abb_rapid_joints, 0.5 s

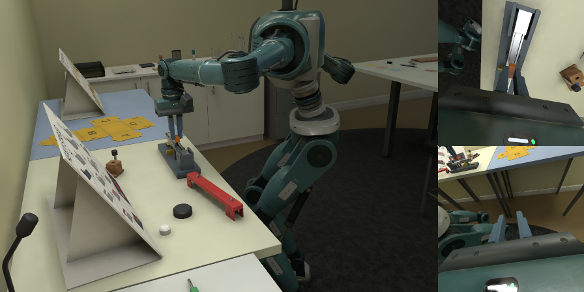R joints -57 2 83 122 -58 102 -82, 80 -400 125, 68 57 -47, 64 -77 0, 25. L joints 83 77 -90 121 -94 86 -16, 366 331 96, 0 0 -100, 87 49 0, 12. Torso joints 364. Base. Camera 37 1472 524, 16 -92 -37, -99 -15 -4
T_ROB_R: MoveAbsJ [-56.7,2.2,82.6,122.1,-58.0,101.9,-82.0], vmax, fine, tool0;
T_ROB_R: g_MoveTo 24.8;
T_ROB_L: MoveAbsJ [83.5,77.0,-89.8,121.3,-94.4,85.5,-16.1], vmax, fine, tool0;
T_ROB_L: g_MoveTo 11.9;
Set_torso [364.5];
Set_base [0.0,0.0,0.0];

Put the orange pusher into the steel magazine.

T_ROB_L: MoveAbsJ [81.0,77.2,-91.1,121.1,-97.0,82.8,-16.2], vmax, fine, tool0;
T_ROB_L: g_MoveTo 9.2;
Set_base [0.0,0.1,0.0];
